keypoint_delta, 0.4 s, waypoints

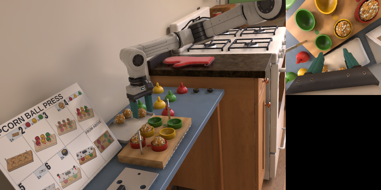R -72 507 1121, 0 100 0, -77 0 -64, 62. Base. Camera 598, -5 36 93, 99 14 0

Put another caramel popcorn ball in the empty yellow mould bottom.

R485514630496501503502500497 B500500500
